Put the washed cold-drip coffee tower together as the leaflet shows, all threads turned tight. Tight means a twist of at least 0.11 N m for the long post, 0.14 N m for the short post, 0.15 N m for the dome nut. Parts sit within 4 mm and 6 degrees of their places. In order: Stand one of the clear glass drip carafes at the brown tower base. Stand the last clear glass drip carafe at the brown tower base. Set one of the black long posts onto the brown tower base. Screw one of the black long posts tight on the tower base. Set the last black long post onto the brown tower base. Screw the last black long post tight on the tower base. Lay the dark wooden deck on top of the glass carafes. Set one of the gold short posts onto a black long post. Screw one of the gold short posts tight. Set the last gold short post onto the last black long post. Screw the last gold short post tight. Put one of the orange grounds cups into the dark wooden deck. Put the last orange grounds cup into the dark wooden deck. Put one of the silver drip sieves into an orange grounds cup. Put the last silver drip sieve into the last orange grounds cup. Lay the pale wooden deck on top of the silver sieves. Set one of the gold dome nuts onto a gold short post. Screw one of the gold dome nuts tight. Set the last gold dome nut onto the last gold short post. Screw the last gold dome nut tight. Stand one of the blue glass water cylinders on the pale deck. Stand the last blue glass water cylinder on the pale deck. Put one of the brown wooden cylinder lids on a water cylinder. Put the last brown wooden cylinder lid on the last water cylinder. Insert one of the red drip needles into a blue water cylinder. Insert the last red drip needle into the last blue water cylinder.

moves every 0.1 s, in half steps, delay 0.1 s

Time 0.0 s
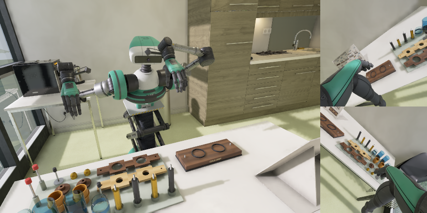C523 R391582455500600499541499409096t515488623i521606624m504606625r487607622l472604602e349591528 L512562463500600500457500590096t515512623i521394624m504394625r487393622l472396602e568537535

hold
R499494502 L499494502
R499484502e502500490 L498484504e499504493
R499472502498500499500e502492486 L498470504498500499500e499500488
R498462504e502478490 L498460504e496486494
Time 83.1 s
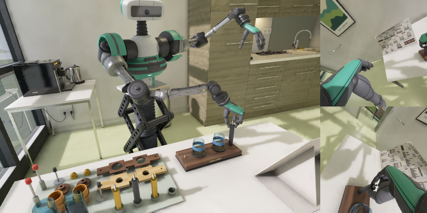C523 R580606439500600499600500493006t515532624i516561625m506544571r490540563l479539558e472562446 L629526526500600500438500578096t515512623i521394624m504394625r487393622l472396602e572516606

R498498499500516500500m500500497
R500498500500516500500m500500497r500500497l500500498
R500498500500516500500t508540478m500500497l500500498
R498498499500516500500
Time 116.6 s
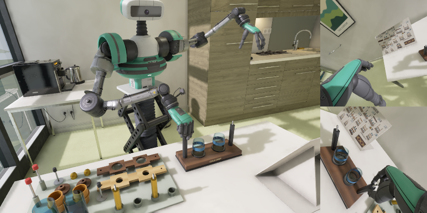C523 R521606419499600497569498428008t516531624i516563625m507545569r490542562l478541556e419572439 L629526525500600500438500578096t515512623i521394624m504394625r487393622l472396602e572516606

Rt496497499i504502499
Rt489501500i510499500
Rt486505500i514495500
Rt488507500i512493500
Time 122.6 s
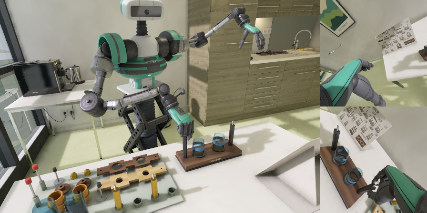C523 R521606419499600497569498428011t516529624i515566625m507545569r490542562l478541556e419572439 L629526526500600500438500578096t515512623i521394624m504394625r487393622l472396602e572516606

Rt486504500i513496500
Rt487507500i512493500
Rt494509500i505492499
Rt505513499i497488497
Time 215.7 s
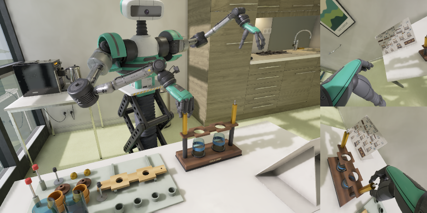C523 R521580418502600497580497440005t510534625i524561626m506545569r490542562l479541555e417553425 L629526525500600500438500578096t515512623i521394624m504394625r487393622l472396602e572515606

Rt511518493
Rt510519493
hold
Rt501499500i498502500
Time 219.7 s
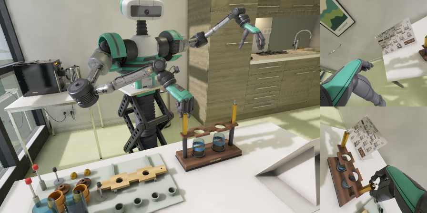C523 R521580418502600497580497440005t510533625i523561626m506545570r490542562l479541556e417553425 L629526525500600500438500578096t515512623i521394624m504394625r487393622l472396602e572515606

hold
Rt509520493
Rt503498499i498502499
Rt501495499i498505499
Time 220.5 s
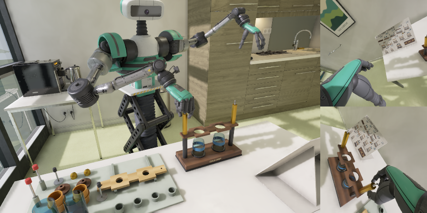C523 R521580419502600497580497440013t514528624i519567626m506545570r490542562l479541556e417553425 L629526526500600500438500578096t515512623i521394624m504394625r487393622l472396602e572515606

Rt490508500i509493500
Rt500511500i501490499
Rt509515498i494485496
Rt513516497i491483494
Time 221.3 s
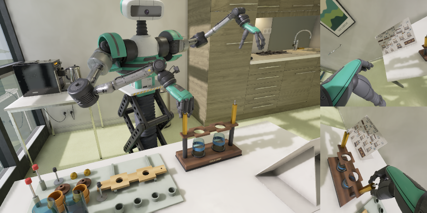C523 R521580418502600497580497440002t507535625i526559626m506545570r490542562l479541556e417553425 L629526526500600500438500578096t515512623i521394624m504394625r487393622l472396602e572515606

Rt513515494i493485493
Rt512517494
Rt511518493
Rt510519493i498482494
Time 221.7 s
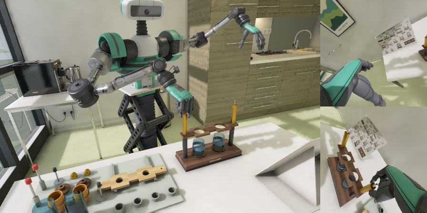C523 R521580418502600497580497440006t512532625i520562626m506545570r490542562l479541556e417553425 L629526526500600500438500578096t515512623i521394624m504394625r487393622l472396602e572515606

hold
Rt503499500i497501500
Rt500496500i499503500
Rt499495499i500504499
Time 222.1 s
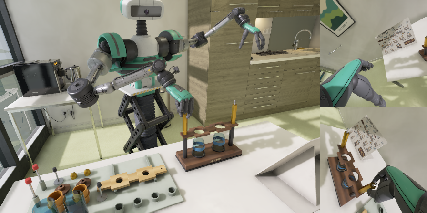C523 R521580418502600497580497440009t518531625i515564626m506545570r490542562l479541556e417553425 L629526525500600500438500578096t515512623i521394624m504394625r487393622l472396602e572515606

Rt496497499i504502499
Rt490500500i510500500
Rt486505500i514496500
Rt487507500i512494500
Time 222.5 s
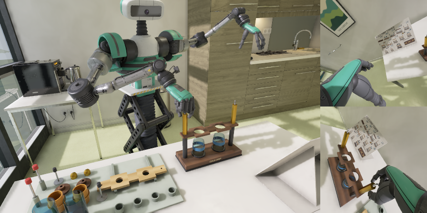C523 R521580419502600497580497440013t511528624i522567626m506545570r490542562l479541556e417553425 L629526526500600500438500578096t515512623i521394624m504394625r487393622l472396602e572515606

Rt495509499i504491499
Rt505513499i496487498
Rt513516497i492483495
Rt515511499i493487496
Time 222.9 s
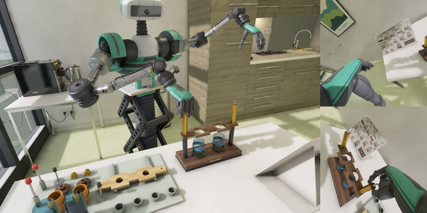C523 R521580419502600497580497440000t503537624i529558625m506545570r490542562l479541556e417553425 L629526526500600500438500578096t515512623i521394624m504394625r487393622l472396602e572515606

Rt515510498
Rt514511497i493487494
Rt514513496
Rt513514495i493485493
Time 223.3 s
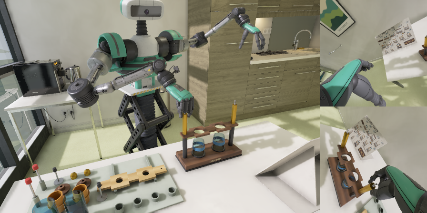C523 R521580418502600497580497440003t507535625i526560626m506545570r490542562l479541556e417553425 L629526526500600500438500578096t515512623i521394624m504394625r487393622l472396602e572515606

Rt513516494
Rt512517493
Rt511519493i498482493
Ri499481493
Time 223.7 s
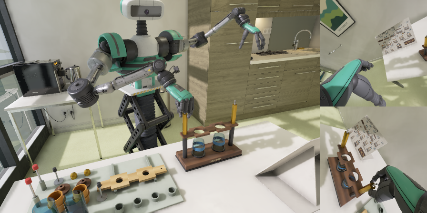C523 R521580418502600497580497440007t514532625i519563626m506545570r490542562l479541556e417553425 L629526526500600500438500578096t515512623i521394624m504394625r487393622l472396602e572515606

Rt503500500i497500500
Rt501497500i498503500
Rt500496499i498504499
Rt498497499i501503499
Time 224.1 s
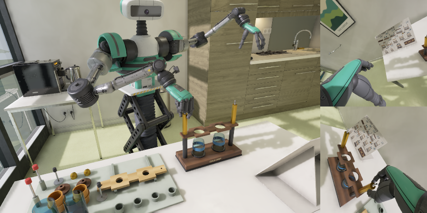C523 R521580418502600497580497440010t517530625i515565626m506545570r490542562l479541556e417553425 L629526526500600500438500578096t515512623i521394624m504394625r487393622l472396602e572515606

Rt492499500i507501500
Rt487503500i513497500
Rt486506500i513494500
Rt492508500i508492500
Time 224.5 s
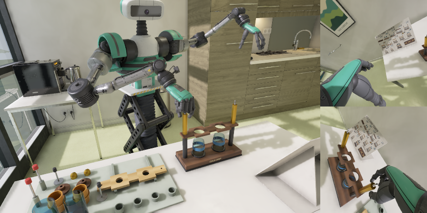C523 R521580419502600497580497440011t507529625i525565626m506545570r490542562l479541556e417553425 L629526526500600500438500578096t515512623i521394624m504394625r487393622l472396602e572515606

Rt502511499i500489498
Rt510515498i493485496
Rt513516497i491483494
Rt515510498i493487495
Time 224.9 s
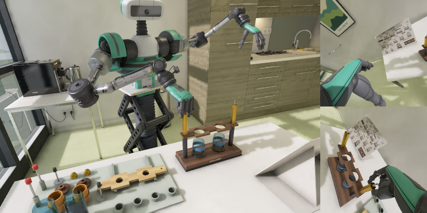C523 R521580419502600497580497440000t504537624i528558625m506545570r490542562l479541556e417553425 L629526526500600500438500578096t515512623i521394624m504394625r487393622l472396602e572515606

Rt515511498
Rt515512496i494487494
Rt514514495i493486493
Rt514515494i494484493
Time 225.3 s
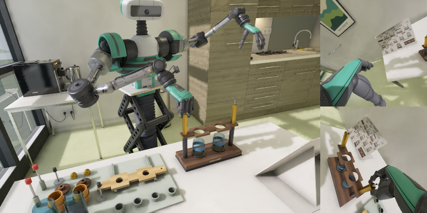C523 R521580418502600497580497440003t507535625i525560626m506545570r490542562l479541556e417553425 L629526526500600500438500578096t515512623i521394624m504394625r487393622l472396602e572515606

Rt513517493i496483493
Ri497482493
Rt509519493
Rt507520493
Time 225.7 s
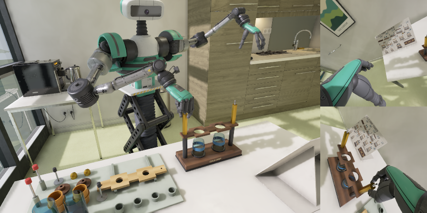C523 R521580418502600497580497440007t516532625i517563626m506545570r490542562l479541556e417553425 L629526525500600500438500578096t515512623i521394624m504394625r487393622l472396602e572515606

Rt501499499i499501500
Rt499496499i499505500
Rt498496500i500504500
Rt494498500i505502500
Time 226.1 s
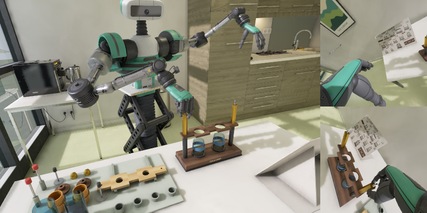C523 R521580418502600497580497440011t518529624i515566626m506545570r490542562l479541556e417553425 L629526526500600500438500578096t515512623i521394624m504394625r487393622l472396602e572515606

Rt489501500i511499500
Rt486505500i514495500
Rt489507500i511493500
Rt497510500i503491499
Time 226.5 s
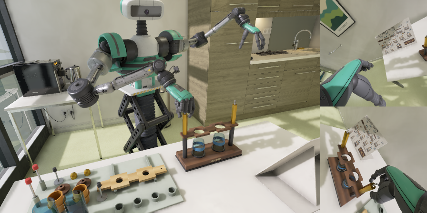C523 R521580419502600497580497440009t505530624i528564626m506545570r490542562l479541556e417553425 L629526526500600500438500578096t515512623i521394624m504394625r487393622l472396602e572515606

Rt507514498i495486496
Rt513517497i492483494
Rt515510498i493487495
Ri493487495
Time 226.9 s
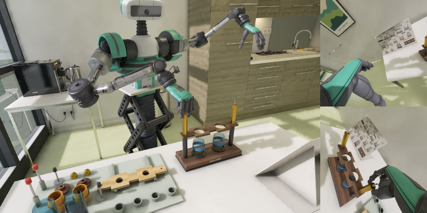C523 R521580418502600497580497440000t504538624i529557625m506545570r490542562l479541556e417553425 L629526526500600500438500578096t515512623i521394624m504394625r487393622l472396602e572515606

Rt514511497
Rt514513496i493486494
Rt514515494i493485493
Rt514516494
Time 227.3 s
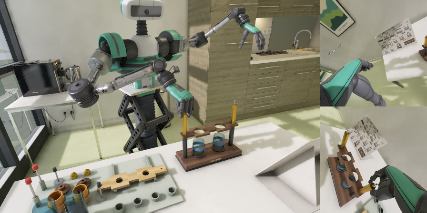C523 R521580418502600497580497440003t508534625i525560626m506545570r490542562l479541556e417553425 L629526526500600500438500578096t515512623i521394624m504394625r487393622l472396602e572515606

Rt513518493i496483493
Ri497482493
hold
Rt503500500i497500500
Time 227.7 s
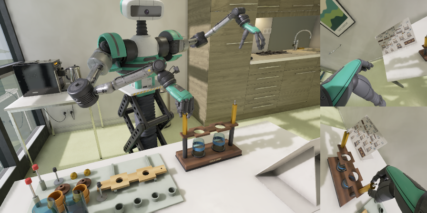C523 R521580418502600497580497440007t516532625i517563626m506545570r490542562l479541556e417553425 L629526525500600500438500578096t515512623i521394624m504394625r487393622l472396602e572515606

Rt501497499i499503500
Rt500496499i500504500
R500500500t497497499i503503499
Rt491499500i509500500
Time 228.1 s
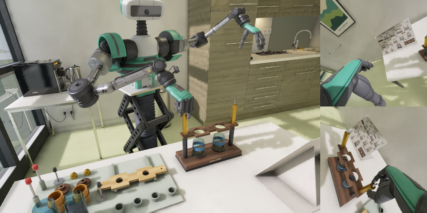C523 R521580419502600497580497440012t518529624i515566626m506545570r490542562l479541556e417553425 L629526526500600500438500578096t515512623i521394624m504394625r487393622l472396602e572515606

Rt486504500i513497500
Rt486507500i512494500
Rt493508500i506492499
Rt504512499i498488498
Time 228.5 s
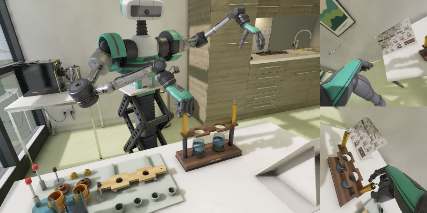C523 R521580418502600497580497440007t502532624i529563626m506545570r490542562l479541556e417553425 L629526526500600500438500578096t515512623i521394624m504394625r487393622l472396602e572515606

Rt512516498i493484496
Rt513516496i492483494
Rt514510498i493487495
Rt514511497
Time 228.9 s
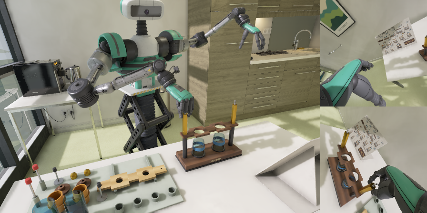C523 R521580418502600497580497440000t505538624i528557626m506545570r490542562l479541556e417553425 L629526526500600500438500578096t515512623i521394624m504394625r487393622l472396602e572515606

Rt515512497i493486494
Rt514514495i493485493
Rt514515494
Rt513517494i494484493
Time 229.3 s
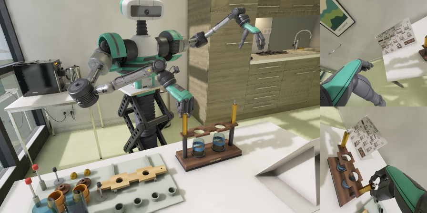C523 R521580418502600497580497440004t508534625i523561626m506545570r490542562l479541556e417553425 L629526526500600500438500578096t515512623i521394624m504394625r487393622l472396602e572515606

Rt512518493
hold
hold
Rt502498500i498502500
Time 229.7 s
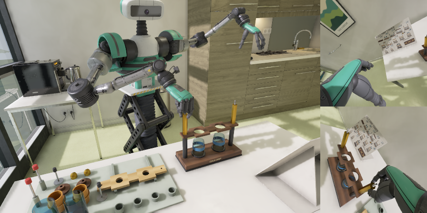C523 R521580418502600497580497440007t516532625i517563626m506545570r490542562l479541556e417553425 L629526525500600500438500578096t515512623i521394624m504394625r487393622l472396602e572515606

Rt501495500i498505500
Rt499496500i500504500
Rt494498500i506502500
Rt488502500i512498500
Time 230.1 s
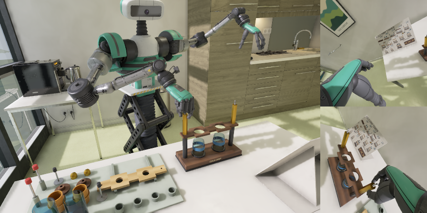C523 R521580419502600497580497440013t517528625i516567626m506545570r490542562l479541556e417553425 L629526526500600500438500578096t515512623i521394624m504394625r487393622l472396602e572515606

Rt485506500i513494500
Rt490508499i509493499
Rt500511499i501490498
Rt509515498i494486496
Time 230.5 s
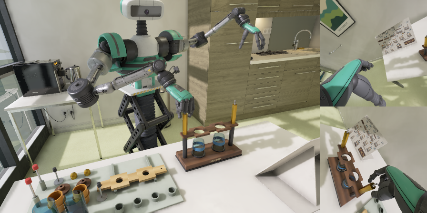C523 R521580418502600497580497440004t502534624i530561626m506545570r490542562l479541556e417553425 L629526526500600500438500578096t515512623i521394624m504394625r487393622l472396602e572515606

Rt513516497i491483495
Rt515510498i493487495
Ri494487495
Rt515512496
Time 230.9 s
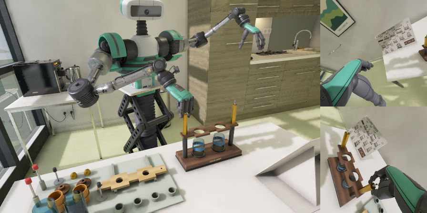C523 R521580419502600497580497440001t506536625i526559626m506545570r490542562l479541556e417553425 L629526526500600500438500578096t515512623i521394624m504394625r487393622l472396602e572515606

Ri494485493
Rt513515494
Rt512517494i494484493
Rt511518493
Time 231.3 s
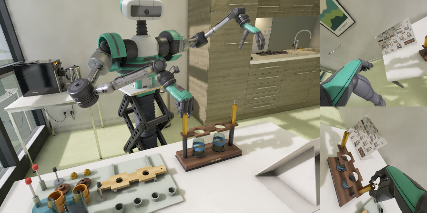C523 R521580418502600497580497440005t511533625i522561626m506545570r490542562l479541556e417553425 L629526526500600500438500578096t515512623i521394624m504394625r487393622l472396602e572515606

Rt510519493i497482493
hold
Rt502499500i498501500
Rt500496499i499504500
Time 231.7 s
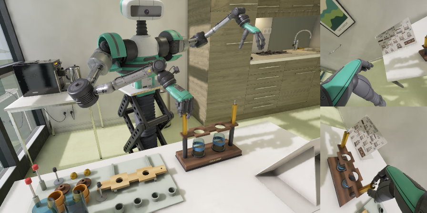C523 R521580418502600497580497440007t518532625i515563625m506545570r490542562l479541556e417553425 L629526525500600500438500578096t515512623i521394624m504394625r487393622l472396602e572515606

Rt500496499i500504500
Rt496497500i504503500
Rt490500500i510500500
Rt485505500i513496500
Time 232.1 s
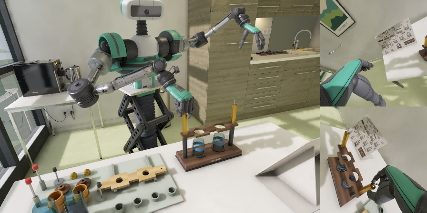C523 R521580419502600497580497440014t515527624i517567626m506545570r490542562l479541556e417553425 L629526526500600500438500578096t515512623i521394624m504394625r487393622l472396602e572515606

Rt487507500i512493500
Rt496509500i505491499
Rt506513499i497487497
Rt513517497i492483495
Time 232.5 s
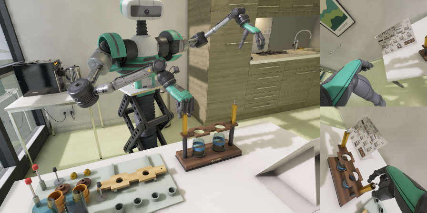C523 R521580418502600497580497440002t502535625i530559625m506545570r490542562l479541556e417553425 L629526526500600500438500578096t515512623i521394624m504394625r487393622l472396602e572515606

Rt515511498i492487495
Ri493487495
Rt514511497i493487494
Rt514513496i494486494
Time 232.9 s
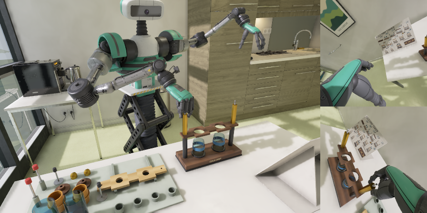C523 R521580418502600497580497440002t507535625i527559626m506545570r490542562l479541556e417553425 L629526526500600500438500578096t515512623i521394624m504394625r487393622l472396602e572515606

Rt513515494i493485493
Rt513516494
Rt512518493
Ri498482493
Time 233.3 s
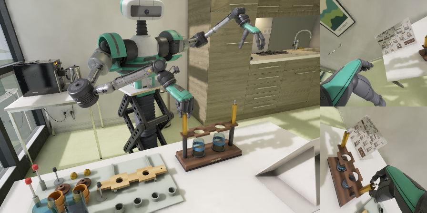C523 R521580418502600497580497440006t513532625i520562626m506545570r490542562l479541556e417553425 L629526526500600500438500578096t515512623i521394624m504394625r487393622l472396602e572515606

hold
Rt503500499i496500499
Rt502498499i497503499
Rt501496500i497504500
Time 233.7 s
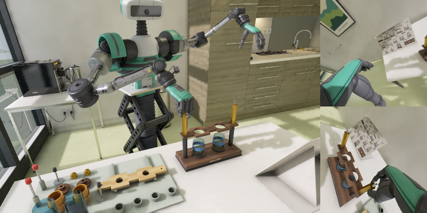C523 R521580418502600497580497440009t516531625i516564626m506545570r490542562l479541556e417553425 L629526525500600500438500578096t515512623i521394624m504394625r487393622l472396602e572515606

Rt498497500i501503500
Rt492499500i507501500
Rt487503500i513497500
Rt486506500i513494500
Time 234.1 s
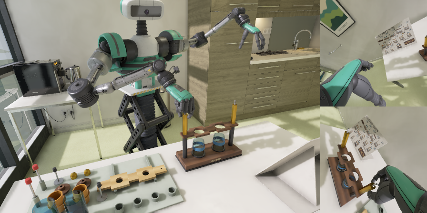C523 R521580419502600497580497440013t512528625i520567625m506545570r490542562l479541556e417553425 L629526526500600500438500578096t515512623i521394624m504394625r487393622l472396602e572515606

Rt492508500i508493500
Rt502511499i500489498
Rt511516498i494485496
Rt513516496i492483494
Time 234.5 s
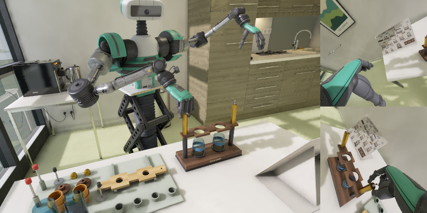C523 R521580418502600497580497440000t504537625i529558625m506545570r490542562l479541556e417553425 L629526526500600500438500578096t515512623i521394624m504394625r487393622l472396602e572515606

Rt515510498i493487495
Rt514510497
Rt514511496i492486494
Rt514514495
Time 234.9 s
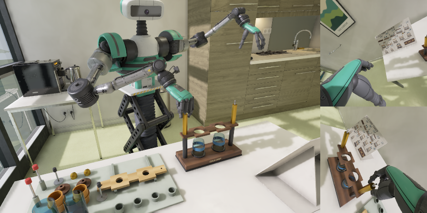C523 R521580418502600497580497440001t507535625i527559626m506545570r490542562l479541556e417553425 L629526526500600500438500578096t515512623i521394624m504394625r487393622l472396602e572515606

Rt514515494
Rt513518494i496484493
Rt512519493i496483493
R499500502
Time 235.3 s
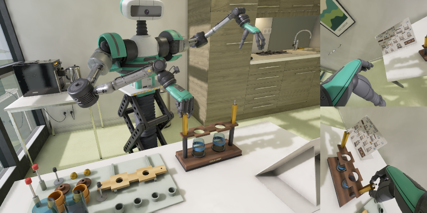C523 R521580418502600497580497440006t512532625i521562626m506545570r490542562l479541556e417553425 L629526525500600500438500578096t515512623i521394624m504394625r487393622l472396602e572515606

hold
Rt502499499i498501499
Rt500496500i498504500
Rt499496500i500504500
